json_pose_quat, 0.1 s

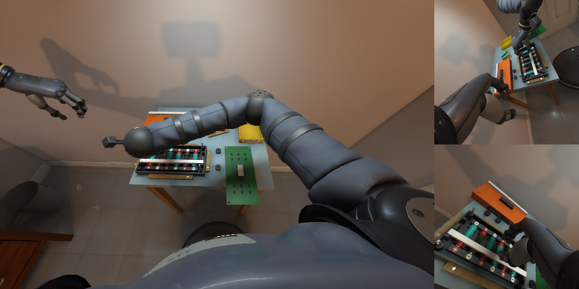R 461 93 94, 1 0 -100, 96 -27 1, 23, tips 15 27 124, 24 65 125, 6 66 125, -10 40 66, -21 39 59. L 575 360 233, 0 0 -100, -7 100 0, 36, tips 15 -21 125, 24 -72 125, 6 -72 126, -10 -40 66, -22 -39 60. Base. Head -14 55. Camera 120 -17 564, 56 -14 -82, -24 -97 0
{"right": {"position": [0.461, 0.093, 0.094], "rotation": [0.003, 0.796, 0.606, 0.002], "gripper": 0.023, "thumb": [0.015, 0.027, 0.124], "index": [0.024, 0.065, 0.125], "middle": [0.006, 0.066, 0.125], "ring": [-0.010, 0.040, 0.066], "little": [-0.021, 0.039, 0.059]}, "left": {"position": [0.575, 0.360, 0.233], "rotation": [0.001, -0.037, 0.999, 0.000], "gripper": 0.036, "thumb": [0.015, -0.021, 0.125], "index": [0.024, -0.072, 0.125], "middle": [0.006, -0.072, 0.126], "ring": [-0.010, -0.040, 0.066], "little": [-0.022, -0.039, 0.060]}, "base": [0.000, 0.000, 0.000], "head": [-0.243, 0.959]}

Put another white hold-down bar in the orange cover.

{"right": {"position": [0.445, 0.096, 0.058], "rotation": [0.000, 0.796, 0.605, -0.001], "thumb": [0.014, 0.027, 0.124], "index": [0.023, 0.065, 0.125], "ring": [-0.010, 0.041, 0.065]}, "left": {"position": [0.576, 0.360, 0.233], "gripper": 0.037, "thumb": [0.015, -0.020, 0.125], "little": [-0.021, -0.039, 0.060]}}
